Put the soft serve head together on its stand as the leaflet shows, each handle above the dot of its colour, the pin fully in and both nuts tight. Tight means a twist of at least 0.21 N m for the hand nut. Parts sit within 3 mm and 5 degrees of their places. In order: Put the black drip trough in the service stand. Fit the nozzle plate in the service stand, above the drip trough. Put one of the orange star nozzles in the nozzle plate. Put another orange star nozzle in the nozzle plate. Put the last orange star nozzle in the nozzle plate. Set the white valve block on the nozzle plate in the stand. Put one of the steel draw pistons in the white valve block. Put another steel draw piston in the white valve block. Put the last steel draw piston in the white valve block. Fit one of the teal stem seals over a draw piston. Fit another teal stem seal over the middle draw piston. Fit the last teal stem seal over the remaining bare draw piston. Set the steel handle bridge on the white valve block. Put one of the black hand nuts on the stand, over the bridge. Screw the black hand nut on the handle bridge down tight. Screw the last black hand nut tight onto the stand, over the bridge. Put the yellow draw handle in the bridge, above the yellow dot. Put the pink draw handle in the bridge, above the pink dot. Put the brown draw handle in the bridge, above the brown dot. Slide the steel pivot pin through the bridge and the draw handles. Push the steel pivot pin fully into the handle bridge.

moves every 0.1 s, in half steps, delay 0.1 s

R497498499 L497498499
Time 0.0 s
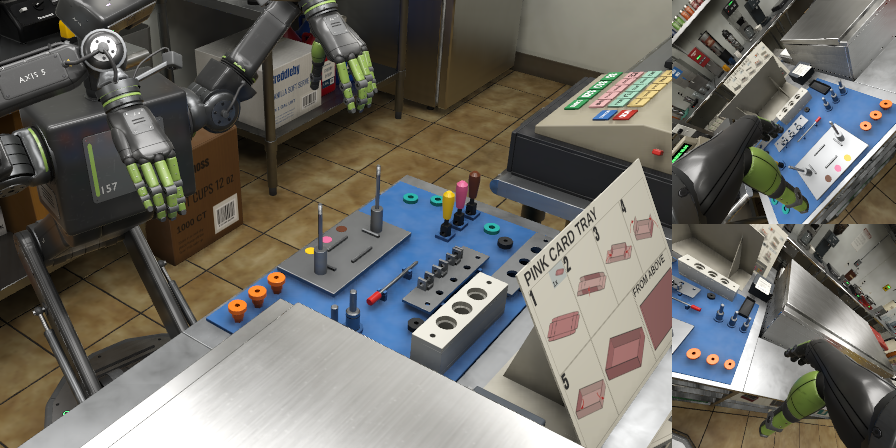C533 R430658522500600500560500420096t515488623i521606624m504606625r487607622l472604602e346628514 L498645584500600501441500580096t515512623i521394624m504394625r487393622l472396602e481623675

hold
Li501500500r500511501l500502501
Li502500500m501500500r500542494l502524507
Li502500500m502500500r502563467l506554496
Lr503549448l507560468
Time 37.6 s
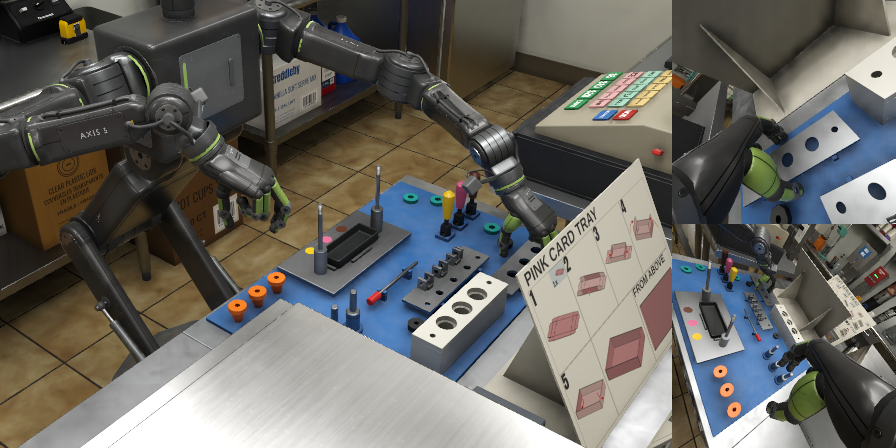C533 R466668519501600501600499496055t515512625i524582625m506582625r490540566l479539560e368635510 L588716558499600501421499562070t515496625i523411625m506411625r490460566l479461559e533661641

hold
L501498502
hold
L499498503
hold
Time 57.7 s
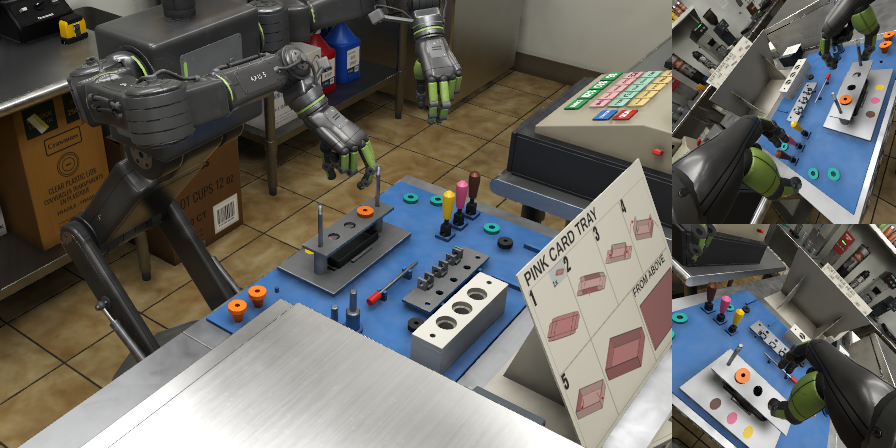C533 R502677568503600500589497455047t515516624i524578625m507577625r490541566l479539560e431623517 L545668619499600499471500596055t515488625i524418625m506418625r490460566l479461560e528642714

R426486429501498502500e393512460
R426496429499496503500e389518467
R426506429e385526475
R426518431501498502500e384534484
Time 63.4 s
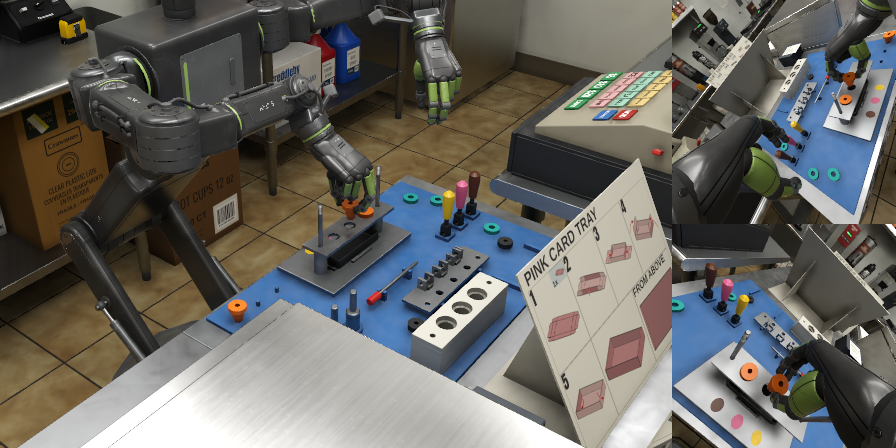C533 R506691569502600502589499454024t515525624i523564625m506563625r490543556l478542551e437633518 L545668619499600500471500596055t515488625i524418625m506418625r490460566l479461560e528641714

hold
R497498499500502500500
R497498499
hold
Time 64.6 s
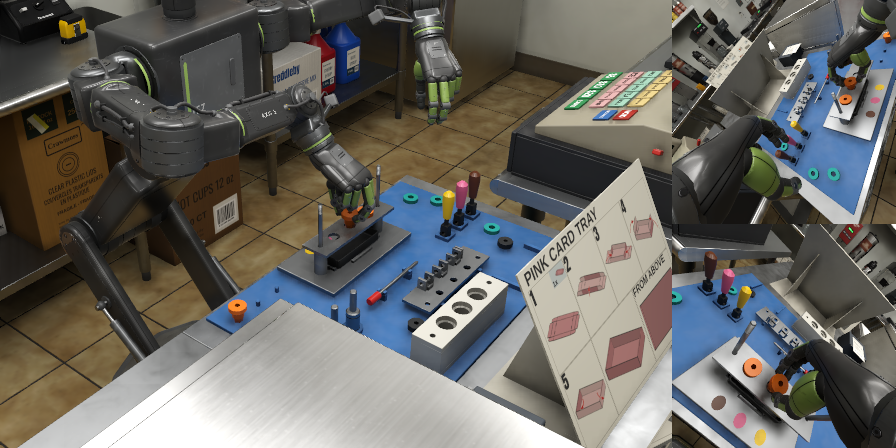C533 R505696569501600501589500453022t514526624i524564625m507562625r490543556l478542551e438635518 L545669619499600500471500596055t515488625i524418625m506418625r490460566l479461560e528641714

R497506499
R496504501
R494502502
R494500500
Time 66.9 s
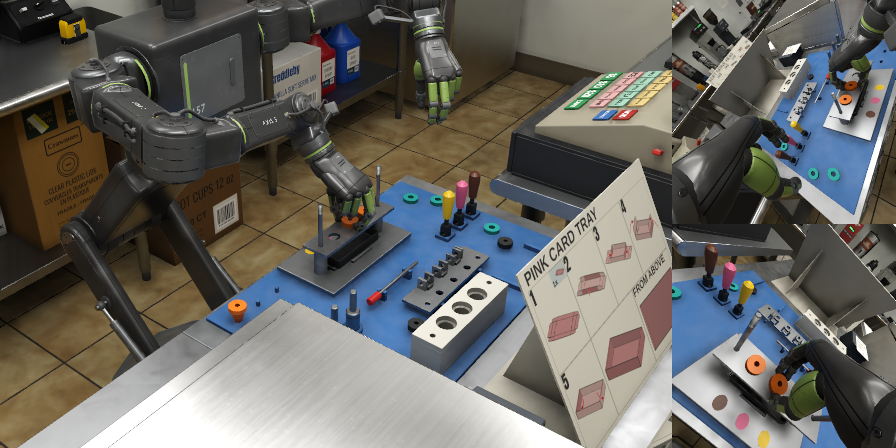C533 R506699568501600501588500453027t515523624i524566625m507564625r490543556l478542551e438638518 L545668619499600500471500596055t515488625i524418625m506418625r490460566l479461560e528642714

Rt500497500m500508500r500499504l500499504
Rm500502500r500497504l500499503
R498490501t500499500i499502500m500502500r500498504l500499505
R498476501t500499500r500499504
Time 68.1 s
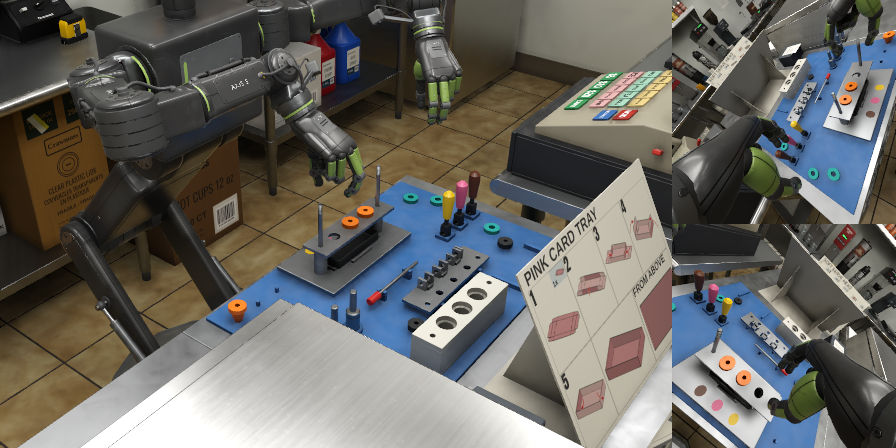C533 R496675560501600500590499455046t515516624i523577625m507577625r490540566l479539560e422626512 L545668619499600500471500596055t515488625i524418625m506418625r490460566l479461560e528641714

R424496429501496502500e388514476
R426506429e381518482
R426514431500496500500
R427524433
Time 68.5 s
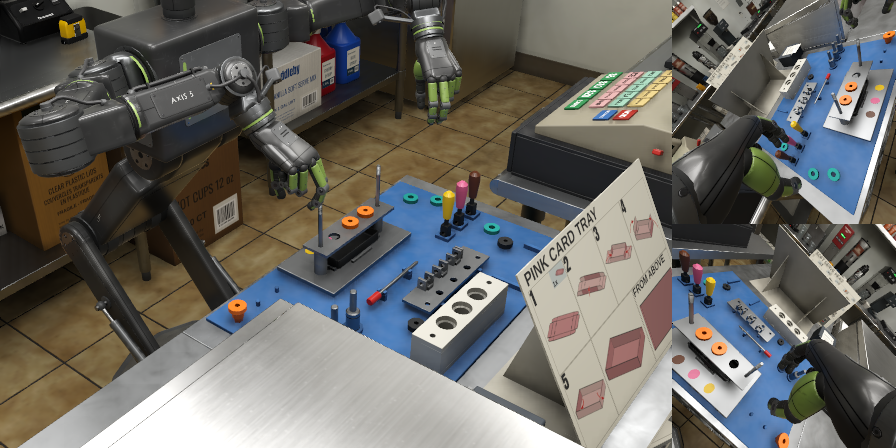C533 R480674544501600501590499457046t515516624i523577625m507577625r490540566l479539560e397629506 L545668619499600500471500596055t515488625i524418625m506418625r490460566l479461560e528641714

R432536435500498500500
R435548440501498502500
R444562448499496503500
R453574456
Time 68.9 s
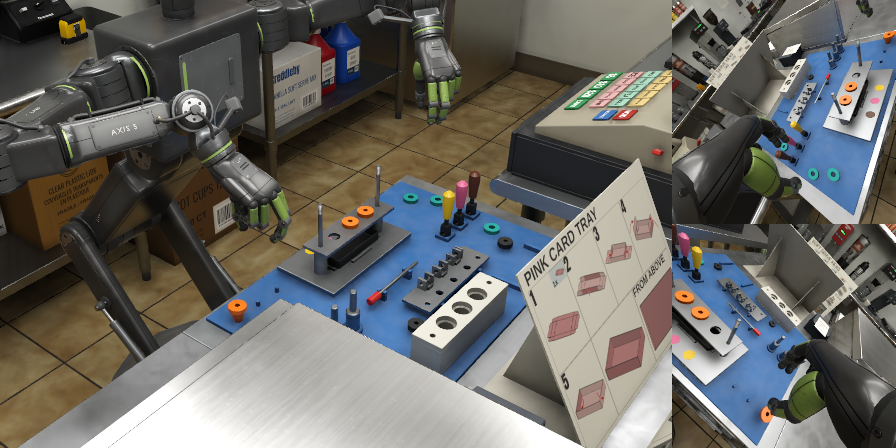C533 R466682530501600501591499459046t515516624i523577625m507577625r490540566l479539560e373638508 L544668619499600500471500596055t515488625i524418625m506418625r490460566l479461560e528641714

R465580467500498500500
R477582480
R486574490499498498500
R492560496
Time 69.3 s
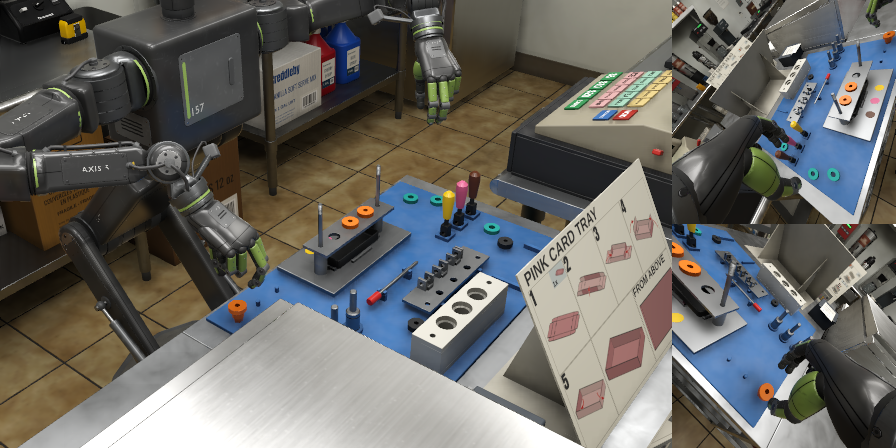C533 R458699523501600501592500461046t515516624i523577625m507577625r490540566l479539560e362644512 L544668619499600500471500596055t515488625i524418625m506418625r490460566l479461560e528641714

R498546501
R499532503
R498516501
R498506501
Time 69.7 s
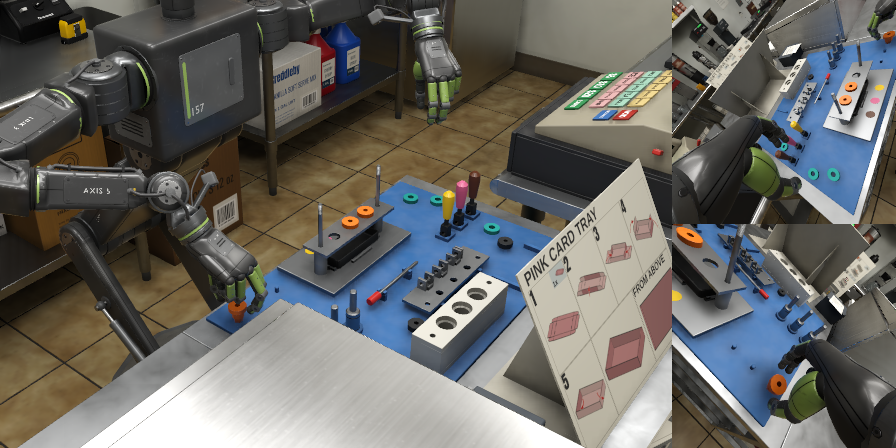C533 R458710522502600501592499462046t515516624i523577625m507577625r490540566l479539560e362647512 L545668619499600500471500596055t515488625i524418625m506418625r490460566l479461560e528641714

hold
hold
hold
R500498500
R502500499498500501500t500505500i500495500m500495500
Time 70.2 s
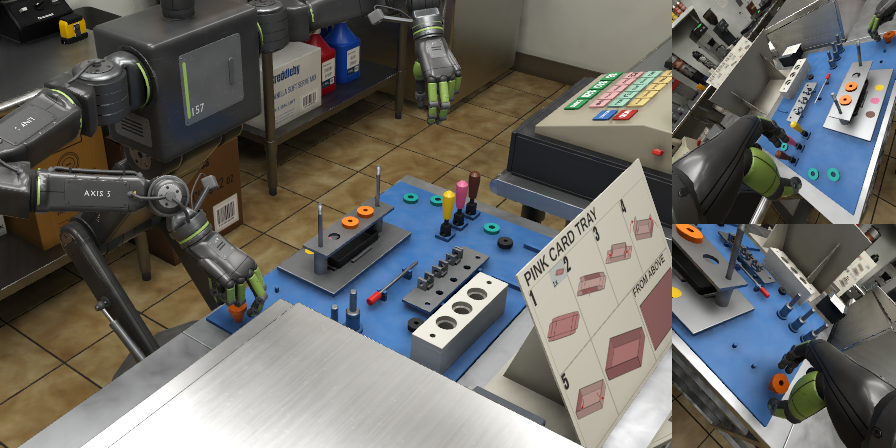C533 R458711522502600501592499462046t515516624i523577625m507577625r490540566l479539560e362647512 L544668619499600500471500596055t515488625i524418625m506418625r490460566l479461560e528641714

hold
R500500500t500505500i500495500m500495500
Rt500504500i500496500m500495500
Rt500503500i500496500m500495500
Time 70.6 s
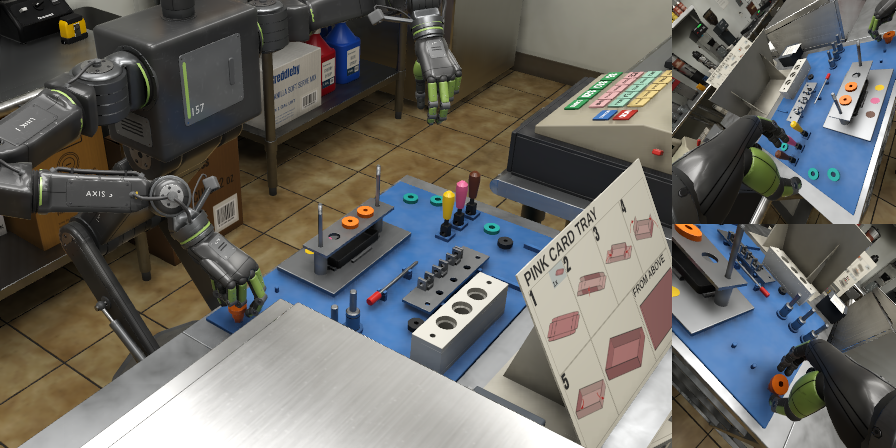C533 R458711522501600500592499462035t515521624i523571625m507572625r490540566l479539560e362647511 L545668619499600500471500596055t515488625i524418625m506418625r490460566l479461560e528641714

Rt500504500i500496500m500495500
Rt500504500i500496500m500495500
Rt500504500i500496500m500495500
Rt499499500i500495500m499500500
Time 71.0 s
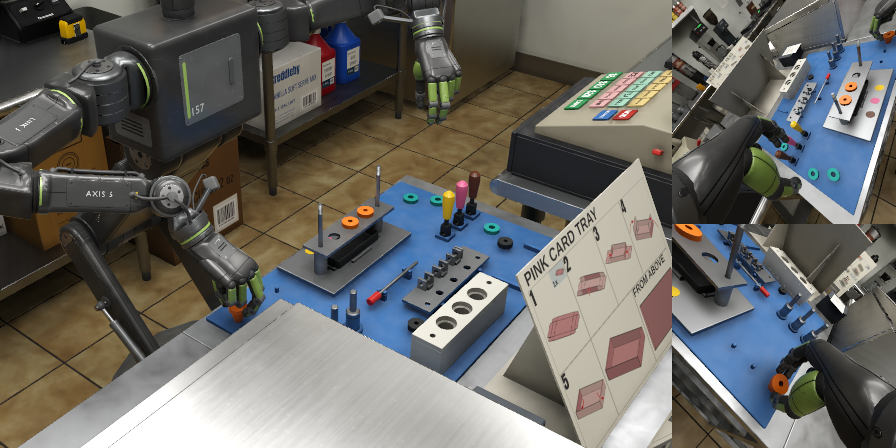C533 R458711522501600500592499462027t516525625i523567625m507566626r490540566l479539560e362647511 L544668619499600500471500596055t515488625i524418625m506418625r490460566l479461560e528641714

Rt500502500i500499500m499499500
Rt500508498i500499499m500497498r500501499l500500499
Rt501511498i500498499m500495498r500500497l500500497
Rt501508498m500497499
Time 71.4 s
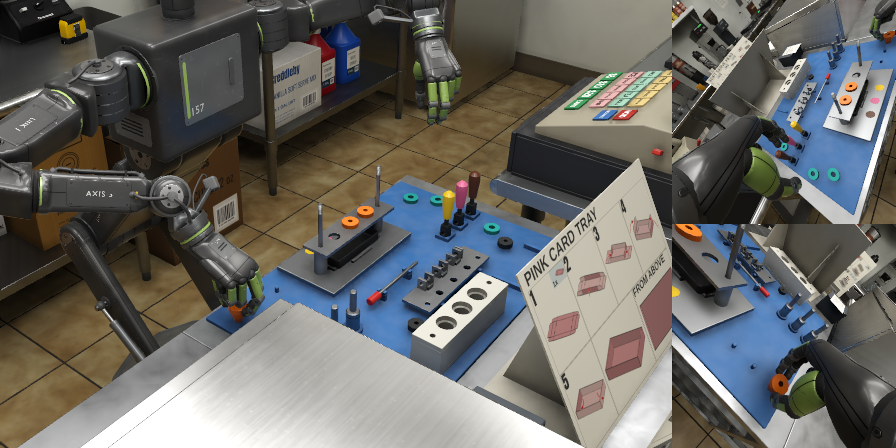C533 R458711522501600500592499462025t515525624i524566625m506565625r490540565l479539559e362647511 L544668619499600500471500596055t515488625i524418625m506418625r490460566l479461560e528641714

Rt501508498i499496499m500496499r500500497l501500497
R498496501r500500497
R498484501t501507499r500500497l501501498
R501466502r500500497l500500498
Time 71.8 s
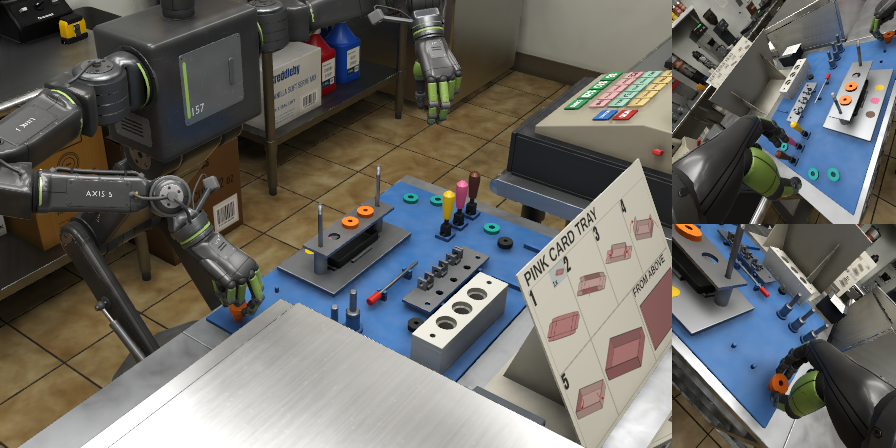C533 R458711522501600500592499462025t515526624i524566625m506565625r490540561l479539556e362647511 L545668619499600500471500596055t515488625i524418625m506418625r490460566l479461560e528641714

R507446508500498500500
R515430516500494500500r500501498l500500498e513478494 Le498500501
R530422530500492500500
R542420541500490500500
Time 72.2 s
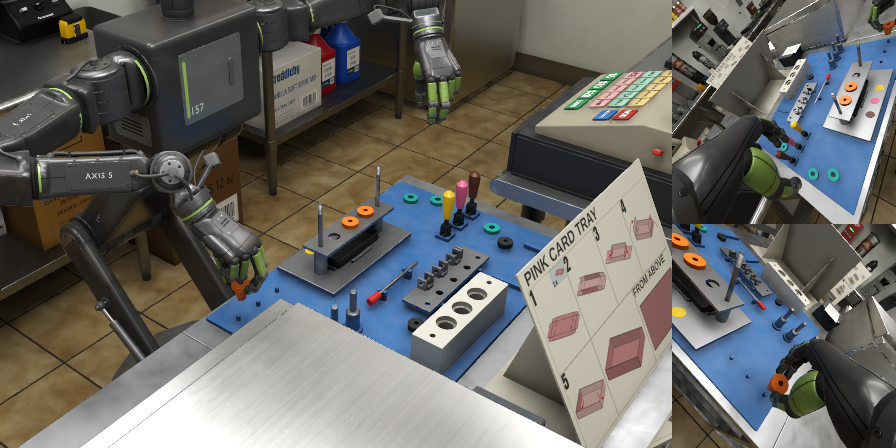C533 R460699524501600500593499464025t516526624i524566625m506565625r491540558l479540553e363644511 L544668619500600500471500596055t515488625i524418625m506418625r490460566l479461560e528641714

R548422546502490499500r499501499l500501499
R550422547502490499500
R551424549500488500500e576458487
R554426552500486500500r500501499l500501499e577454491
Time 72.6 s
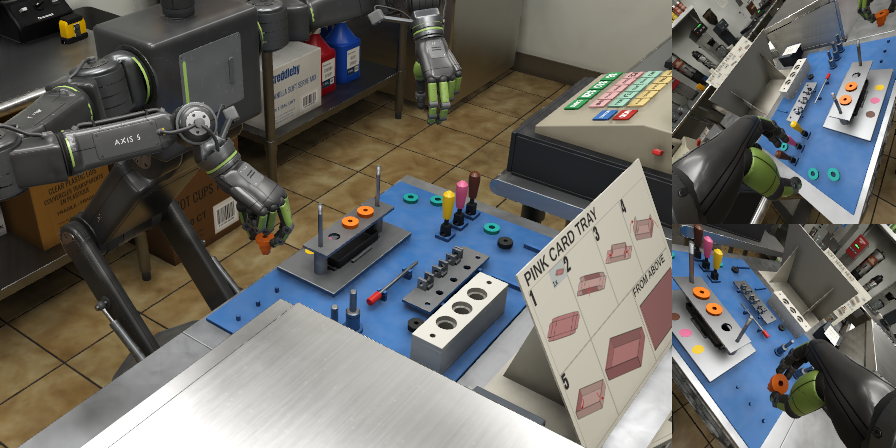C533 R471682534501600501596499472025t516526624i524566625m506565625r490541557l479541552e376638507 L545668619499600500471500596055t515488625i524418625m506418625r490460566l479461560e528641714

R555432554502486499500e581458498
R557438556502488499500e582460502
R557450556501490497500e582462508
R555466554499490498500
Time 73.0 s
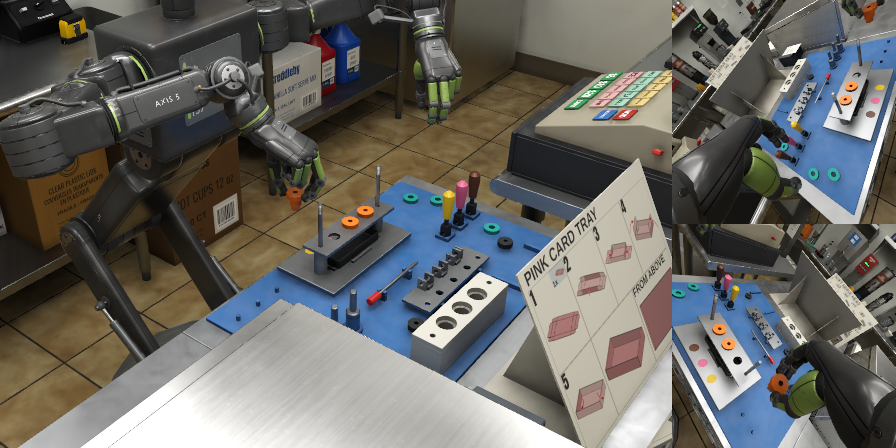C533 R483668546501600501598499481025t516526624i524566625m506565625r490542557l478542551e393629506 L545668619500600500471500596055t515488625i524418625m506418625r490460566l479461560e528642714

R550490547499490498500
R544512541502492499500
R533538534502492499500
R525560528501492497500
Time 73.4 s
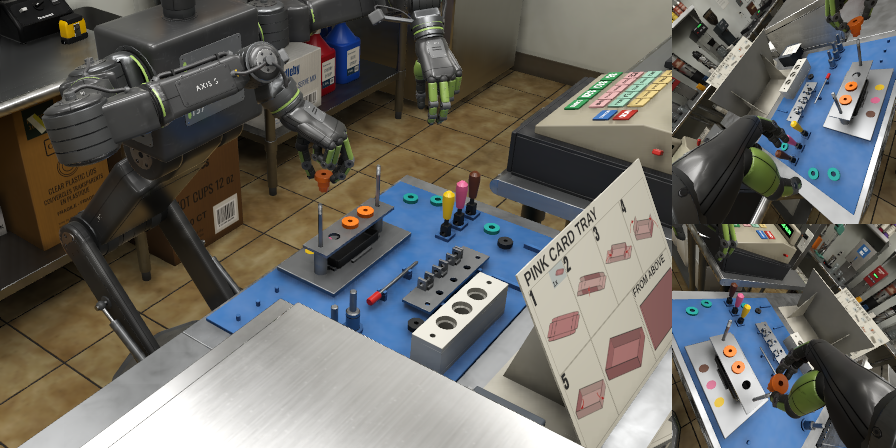C533 R494668556501600501599499488025t516526624i524566625m506565625r490542557l478542551e409625508 L545668619499600500471500596055t515488625i524418625m506418625r490460566l479461560e528642714

R516574518501492497500e528532502
R510578512499492498500t501508498r500501500
R504568505499494498500t501510498r500501499
R499554503502496499500i500495499m500495499
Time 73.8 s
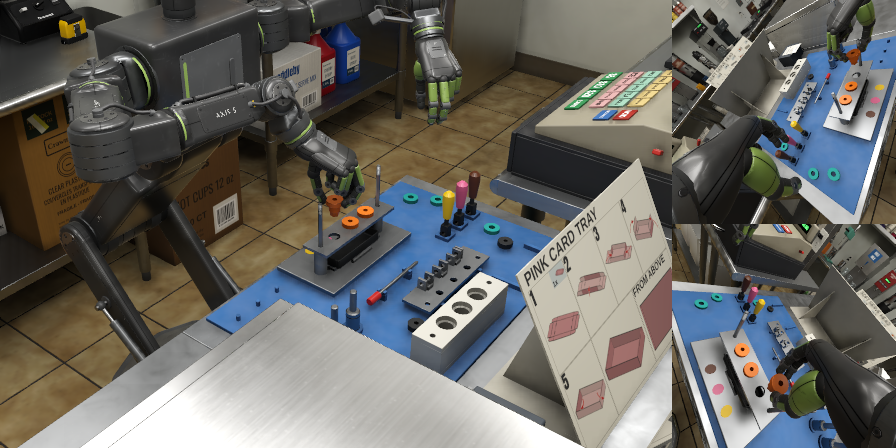C533 R498684560501600502600499494025t516526624i524566625m506565625r490543557l478542551e416632508 L545668619499600500471500596055t515488625i524418625m506418625r490460566l479461560e528642714

R496538501m500495498
R496526501499498498500
R498512501
R497502499500500500500t501510497
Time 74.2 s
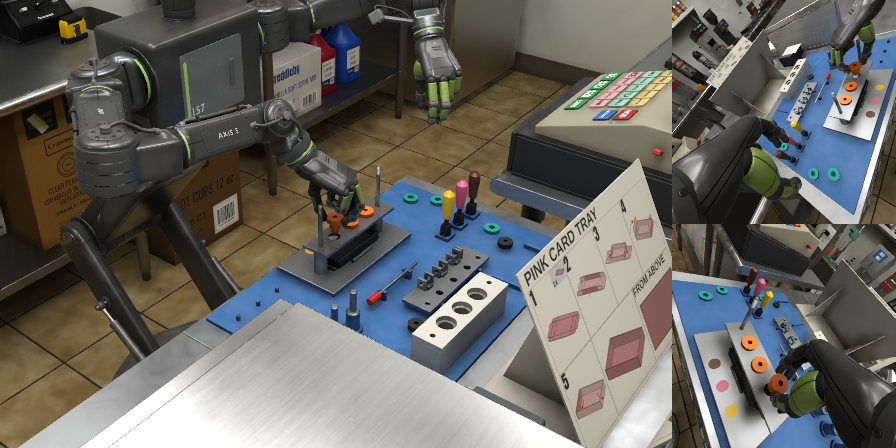C533 R498692560502600502600498496024t516526624i524566625m506565625r490543556l478542551e416637508 L545668619499600500471500596055t515488625i524418625m506418625r490460566l479461560e528642714

hold
hold
Rt501513497i498494498m499494498
R497502497t502521494i498489497m499490497r500500501
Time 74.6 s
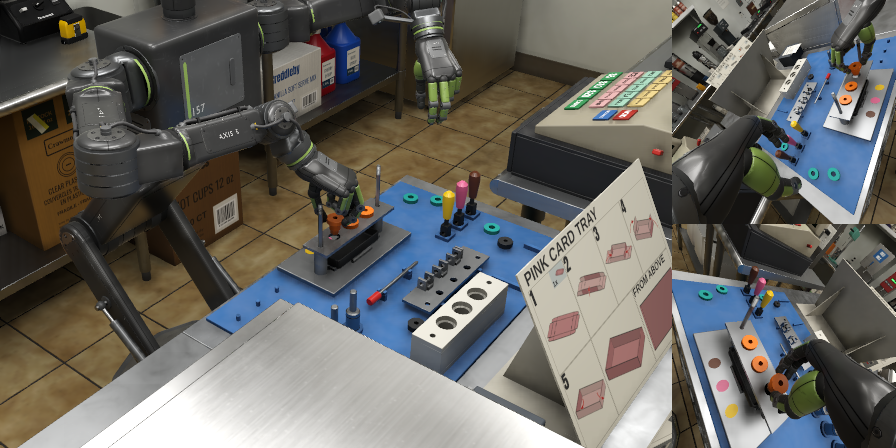C533 R499692560501600502600499496024t516526624i524566625m506565625r490543556l478542551e416638508 L545668619499600500471500596055t515488625i524418625m506418625r490460566l479461560e528642714

R496506495t502526491i498487496m499488495
R495508497t502523493i499488497m500489496r499500500
R496510499t501519495i498489497m500492497
R496510501
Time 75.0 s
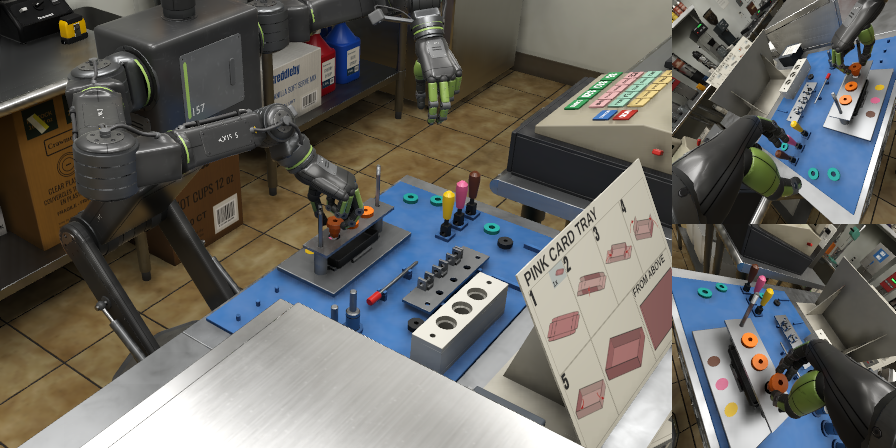C533 R498694559501600502600499496022t516527624i524566625m506564625r490543557l478542551e416639508 L545668619499600500471500596055t515488625i524418625m506418625r490460566l479461560e528642714

R498508501
R498508501
R497508499
R496504501
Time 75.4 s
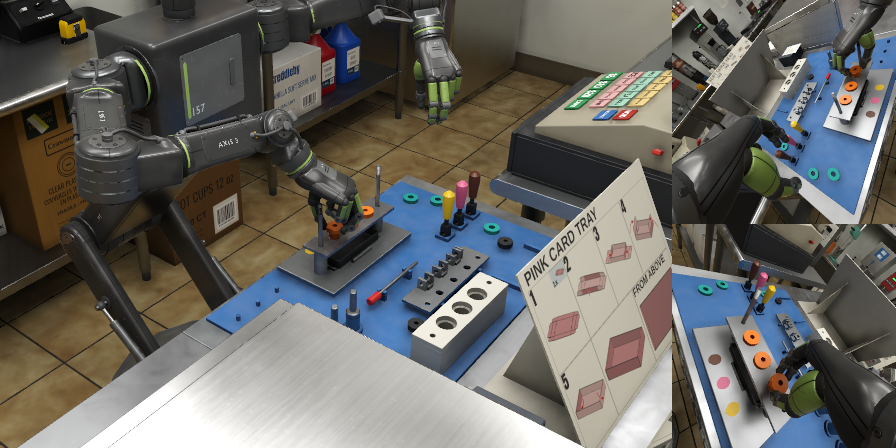C533 R498696559501600502600499496023t516527624i523566625m505564625r489543556l478542551e416640508 L545668619499600500471500596055t515488625i524418625m506418625r490460566l479461560e528642714

R494500502
R496498499
R496498495
R501500496
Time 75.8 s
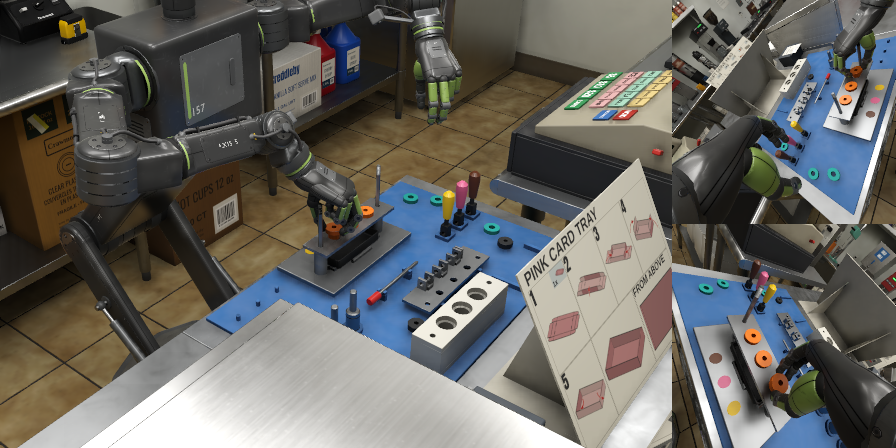C533 R498697559501600502600499496023t516527624i523566625m505564625r489543556l478542551e416641508 L545668619499600500471500596055t515488625i524418625m506418625r490460566l479461560e528642714

R504500499
R501498504
R499498504498500501500
R496502501
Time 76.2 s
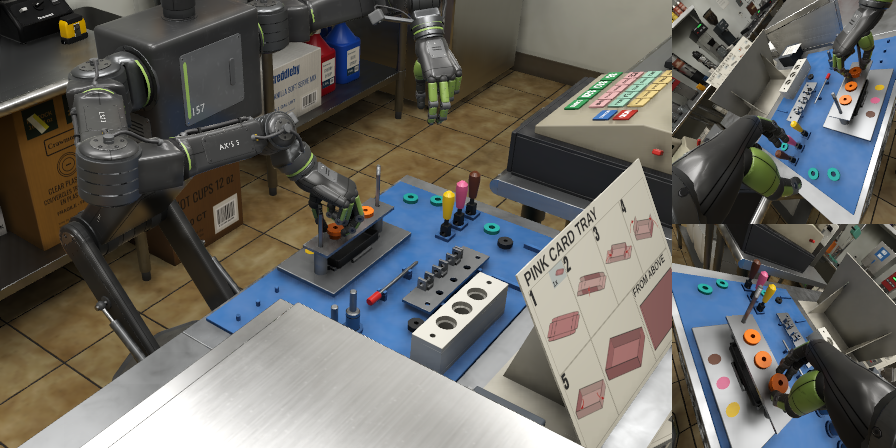C533 R499697560501600502600499496023t516527624i523566625m505564625r489543556l478542551e416641508 L545668619499600500471500596055t515488625i524418625m506418625r490460566l479461560e528642714

R495504497500500500500
R495506497
R496506499
hold
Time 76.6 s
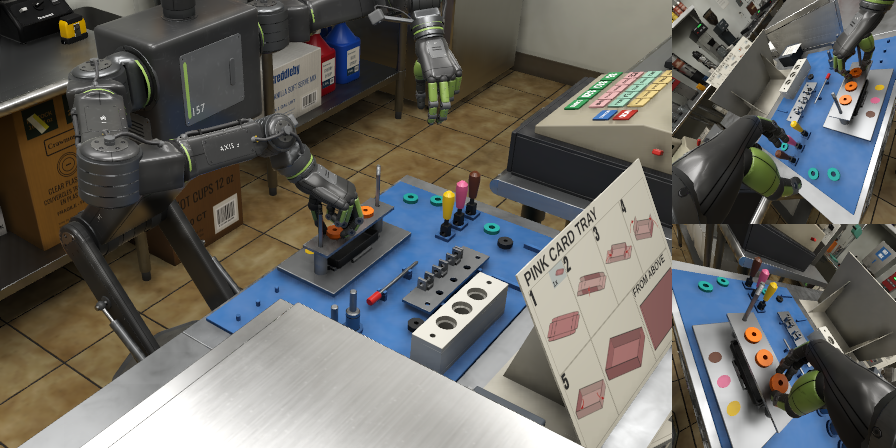C533 R498698559501600502600499496023t516527624i523566625m505564625r489543556l478542551e417641508 L545668619499600500471500596055t515488625i524418625m506418625r490460566l479461560e528642714

R498500501
hold
hold
Rt500515496i499491498m501494498
Rt500505499i500497499m500498499
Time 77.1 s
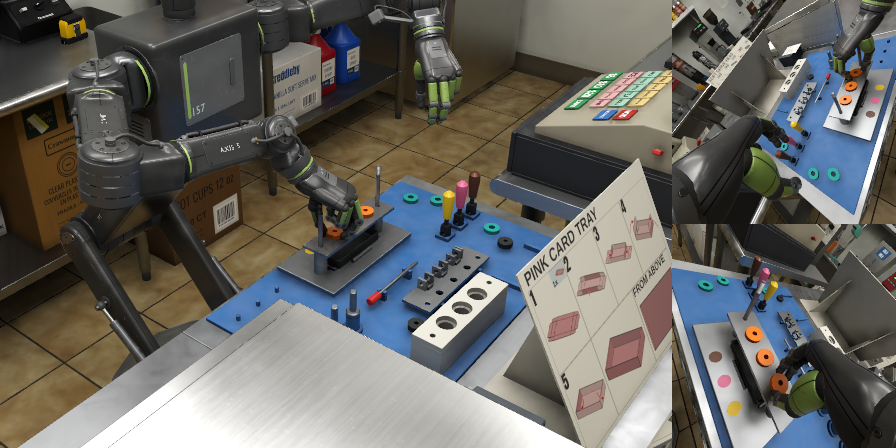C533 R498699559501600502600499496023t516527624i523566625m505564625r489543556l478542551e417642508 L545668619499600500471500596055t515488625i524418625m506418625r490460566l479461560e528642714

Rt500499500i500501500m500501500
Rt500497500i500503500m499503500
Rt500495500i499505500m500505500
Rt500491500i500509500m500511500r500500502l501498502
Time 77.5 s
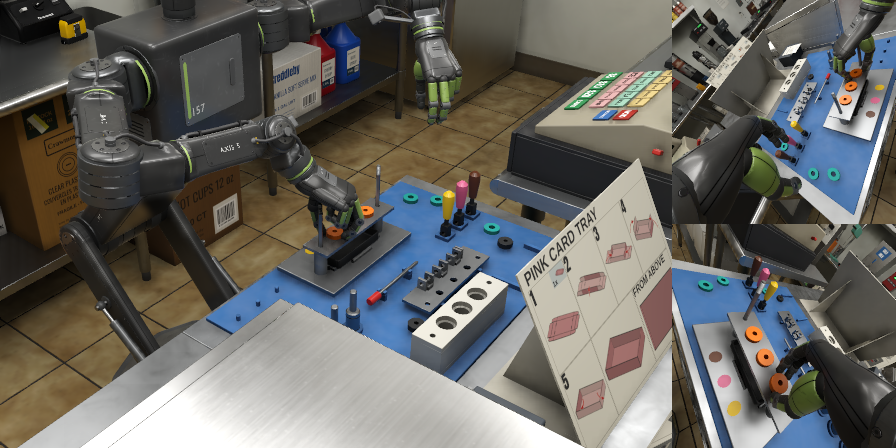C533 R498699559501600502600499496028t515524624i524568626m505566625r489543556l478542551e417642508 L545668619499600500471500596055t515488625i524418625m506418625r490460566l479461560e528642714

Rt500494500i500507500m501508500r501498506l501497503
Rt500497500i500503500r500499505l500498505
Rr500500502
Rr500500502l500500502
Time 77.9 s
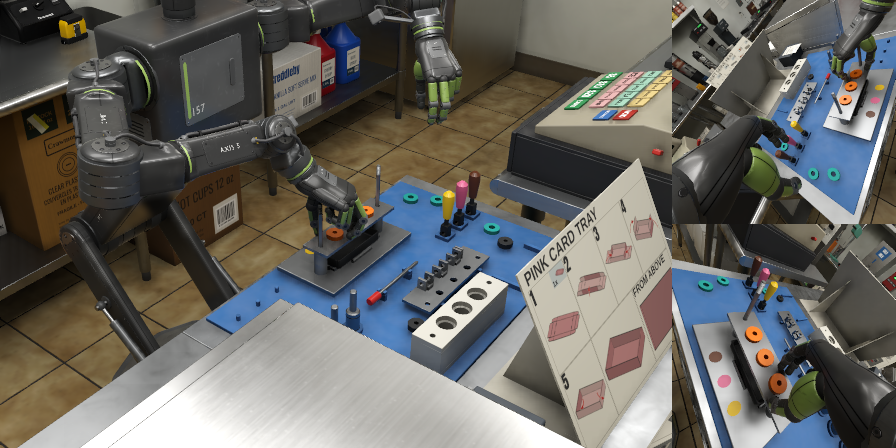C533 R498699559501600502600499496043t515518624i524575626m506575625r490541562l478539555e417642508 L545668619499600500471500596055t515488625i524418625m506418625r490460566l479461560e528642714

R497496499t500495500i500505500m500505500r500500502l501500502
R497484499t500486500i500515500m500515500e497484499
R499468498r500500502l501500502
R509454495500504500500
R523452487500508500500l500500502
